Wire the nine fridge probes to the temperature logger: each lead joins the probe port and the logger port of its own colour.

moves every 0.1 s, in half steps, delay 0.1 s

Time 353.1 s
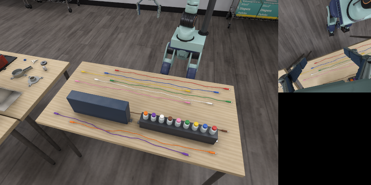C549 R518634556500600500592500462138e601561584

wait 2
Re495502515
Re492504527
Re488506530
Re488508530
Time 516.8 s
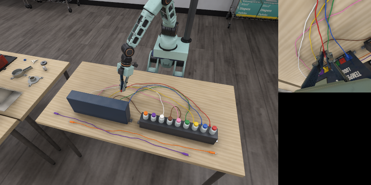C549 R470706440482596478578501438010e533577490

R499524422498462499500
R494532433498464499500
R493532450498470499500
R492528464498478499500
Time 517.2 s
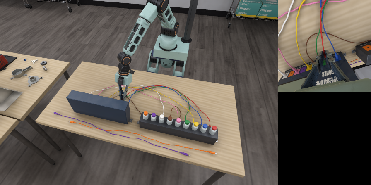C549 R469712423489596474593500462010e525585484

R494518479499486502500
hold
hold
hold
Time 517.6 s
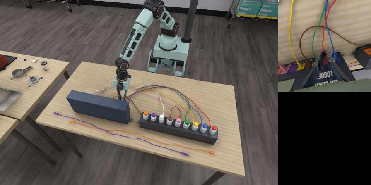C549 R468716418492596473596501474010e521589481

hold
hold
R496500492
R492502485
R493502483
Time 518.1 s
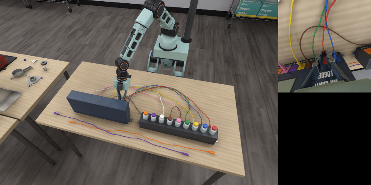C549 R468716417492596473596501473010e521589481

R495500488
R497500491
R497500491
R498500493498502499500
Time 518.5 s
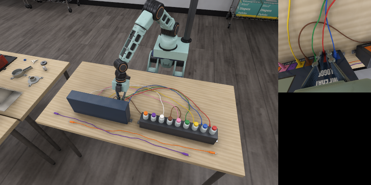C549 R467716415492596473596501473010e521591479

R499498496
hold
hold
R497500489
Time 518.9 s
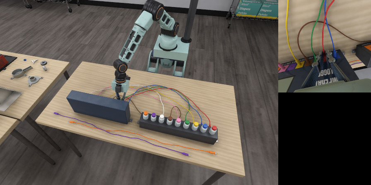C549 R467716414492596473596500473010e520592479

R493500481
R491500474
R490498472
R492498472
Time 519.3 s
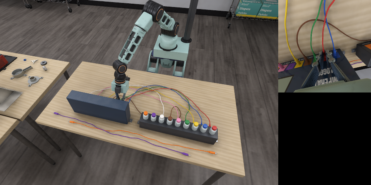C549 R466716413493596474596500473010e520593477

R493498481
R496498492
R500498500
R501498504
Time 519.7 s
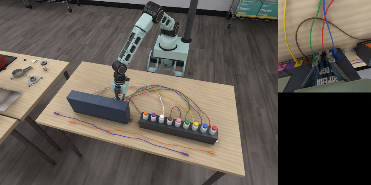C549 R466716411493596474596500473010e520594477

R501498504
R501498504
hold
hold
R501498504502500501511
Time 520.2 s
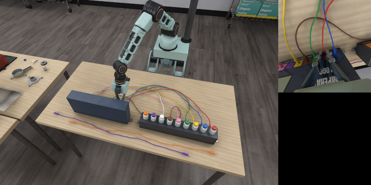C549 R466716411492596472596500473010e520593478

hold
hold
hold
R501496503
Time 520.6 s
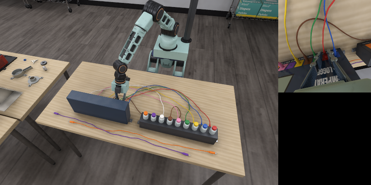C549 R466716412492596473596501473022e520593478

R502486507499506497500
R501474511499514497500
R502464513499524497500
R504458514499532497500e541474504
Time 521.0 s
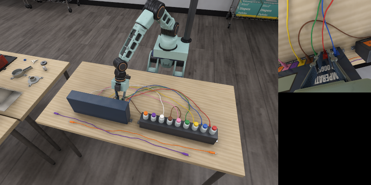C549 R466712414491596473594499466022e522591479

R502452513497536497500e543474503
R501450511497536495500
R499450508497536495500
R500450506499536497500
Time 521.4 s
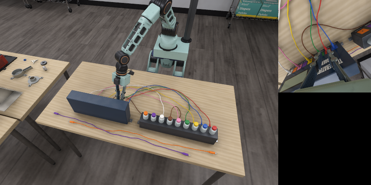C549 R467701416486595474581495442022e530585481

R501450504499538497500
R499450502497538497500
R499450502497536497500
R499450502496536499500
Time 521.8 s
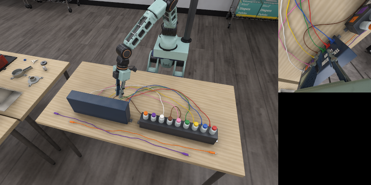C549 R467691417481595476561492421022e538581482

R498450499496536499500
R499452491496536499500
R495454484496536499500
R494464473496536499500
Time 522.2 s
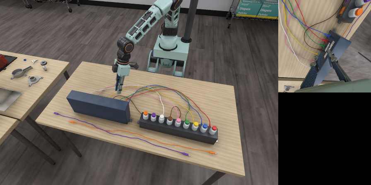C549 R466680416476595479538489408022e545579483

R491476463496538499500
R491488455496538501500
R490498453496536501500
R488504452494536500500
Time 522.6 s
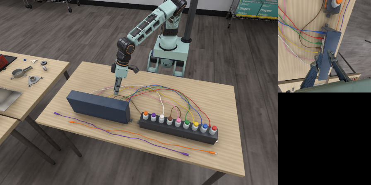C549 R464675408471594484510486402022e549584476

R488506452494536500500
R489506455495536503500
R492506460495538503500
R494506465495532503500
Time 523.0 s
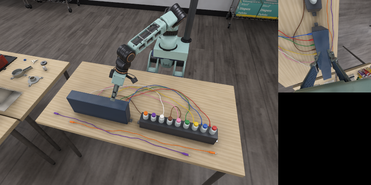C549 R462676398467594489483483403022e548595466

R494502473496524501500
R495502484497514501500
hold
hold
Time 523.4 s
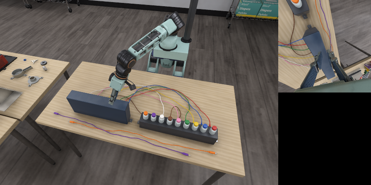C549 R461677393464593493468481407022e547603461

hold
hold
hold
B500498500
B501495500
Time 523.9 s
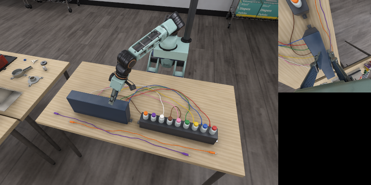C549 R461676393464593492469480407022e547603461

B501492500
B501489500
B502486500
B503483500
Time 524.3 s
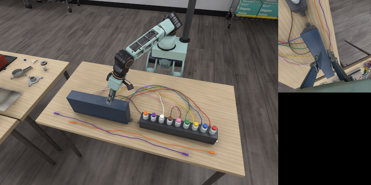C549 R457676394464593492469480407022e544603462

B503480500
R500500500 B503478500
B503475500
B504472500
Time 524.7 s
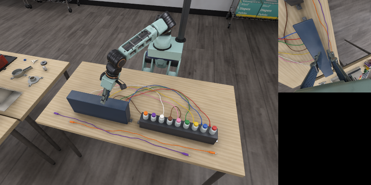C549 R448676395464593492469480407022e535603463

B504470500
B504468500
B504466500
B505465500
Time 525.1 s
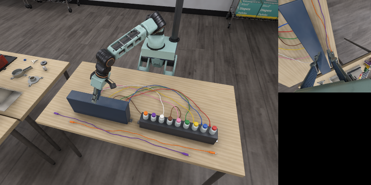C549 R435676397464593492469480407022e522603465

B505464500
B505463500
B505461500
B505461500
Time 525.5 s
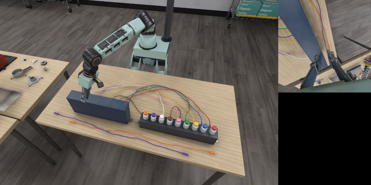C549 R419676399464593492469480407022e507603467

B505461500
B505461500
B505461500
B506462500
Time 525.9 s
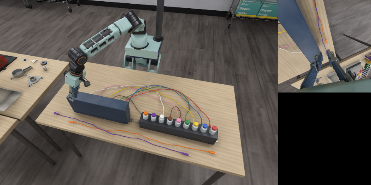C549 R401676401464593492469480407022e490603469

B506463500
B505464500
B504465500
B504466500
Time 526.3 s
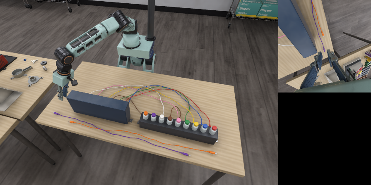C549 R385676403464593492469480407022e473603471

B504468500
B504471500
B504472500
B504475500
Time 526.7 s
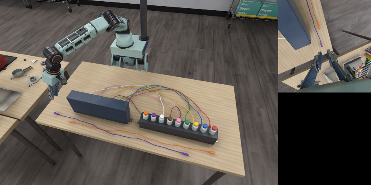C549 R372676406464593492469480407022e459603473

B503477500
B502481500
B502483500
B502486500
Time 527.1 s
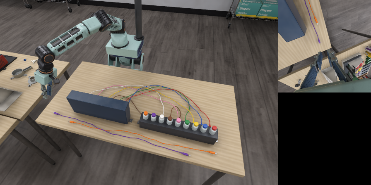C549 R362676407464593492469480407022e449603475

B502489500
B501492500
hold
B500499500
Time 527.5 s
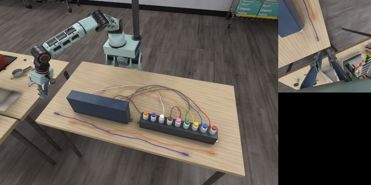C549 R357676407464593492469480407022e444603475

hold
hold
hold
R498526499504500499500
R498556499508500496500
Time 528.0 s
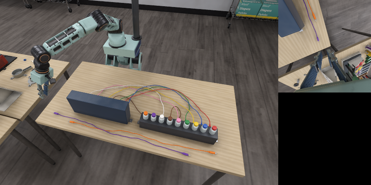C549 R358676407464593492469480407022e444603475

R494586498512500495500
R496600499516500495500
R496602499519500493500
R496592499516500495500
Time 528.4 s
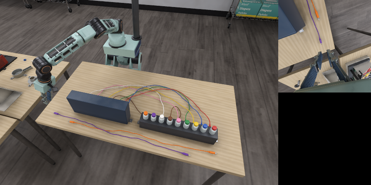C549 R357693407467594501468490406022e438614470

R498572499512500495500
R501550498
R501526498
R500506500500500500500
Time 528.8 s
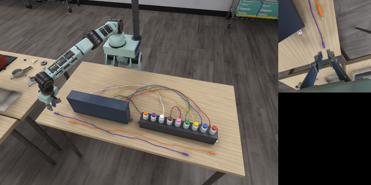C549 R356709407470595510468500405022e432628467

hold
hold
hold
R501500498
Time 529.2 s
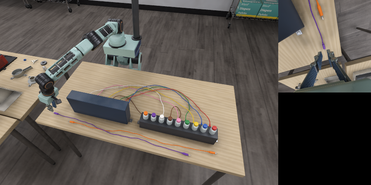C549 R356710407470595510468500405022e431628467

hold
hold
R497536501
R497570501500502500500
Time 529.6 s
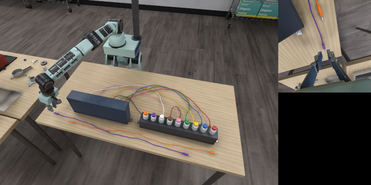C549 R356710407470595510468500405022e431628467

R497570501
R498546499
R500526500
R500520500
